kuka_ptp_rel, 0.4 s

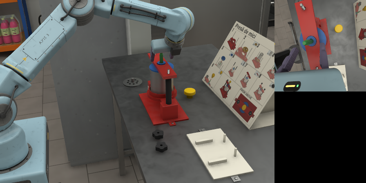R joints -36 54 -51 71 42 100 38, 669 229 221, 0 54 -84, 100 0 0, 64. Torso joints 529. Base. Camera 309 -951 736, 17 87 -47, 97 -22 -5

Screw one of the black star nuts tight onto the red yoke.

PTP_REL {A1 5.03, A2 -2.31, A3 5.72, A4 -3.73, A5 -15.37, A6 7.33, A7 -14.02}
GRIP(54.7)
